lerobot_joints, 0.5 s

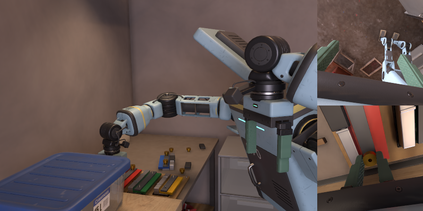R joints 114 42 -107 75 -84 77 156, 585 -324 61, 0 0 -100, -83 56 0, 23. L joints 169 73 -108 119 -56 115 -129, 311 368 365, 0 1 -100, 0 -100 -1, 110. Torso joints 454. Base. Camera 653 941 589, -20 -96 -17, -98 21 -3
{"right_j1.pos": 114.1, "right_j2.pos": 42.2, "right_j3.pos": -107.0, "right_j4.pos": 74.7, "right_j5.pos": -83.8, "right_j6.pos": 76.5, "right_j7.pos": 155.8, "right_grip.pos": 21, "left_j1.pos": 169.0, "left_j2.pos": 73.3, "left_j3.pos": -108.0, "left_j4.pos": 119.3, "left_j5.pos": -55.8, "left_j6.pos": 114.9, "left_j7.pos": -129.1, "left_grip.pos": 100, "t1.pos": 453.8, "forward.pos": 0.0, "left.pos": 0.0, "turn_left.pos": 0.0}

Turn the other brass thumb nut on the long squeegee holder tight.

{"right_j1.pos": 114.1, "right_j2.pos": 42.2, "right_j3.pos": -106.9, "right_j4.pos": 74.7, "right_j5.pos": -83.8, "right_j6.pos": 76.6, "right_j7.pos": 156.9, "right_grip.pos": 35, "left_j1.pos": 169.0, "left_j2.pos": 73.3, "left_j3.pos": -108.0, "left_j4.pos": 119.3, "left_j5.pos": -55.8, "left_j6.pos": 114.9, "left_j7.pos": -129.1, "left_grip.pos": 100, "t1.pos": 453.7, "forward.pos": 0.0, "left.pos": 0.0, "turn_left.pos": 0.0}
